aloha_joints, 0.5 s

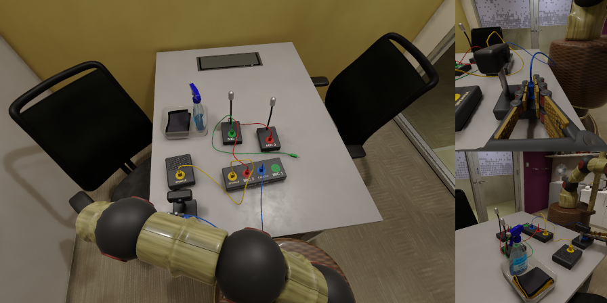R joints -77 47 37 60 -25 110 -14, 236 382 65, 18 -96 -19, -98 -18 -1, 11. Torso joints 124. Base. Head 3 58. Camera 43 204 850, 53 2 -85, 5 -100 1
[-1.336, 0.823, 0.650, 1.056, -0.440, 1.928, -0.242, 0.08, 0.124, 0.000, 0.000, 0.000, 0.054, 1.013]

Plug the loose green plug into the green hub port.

[-1.336, 0.825, 0.649, 1.055, -0.442, 1.932, -0.242, 0.22, 0.125, 0.000, 0.000, 0.000, 0.051, 1.013]
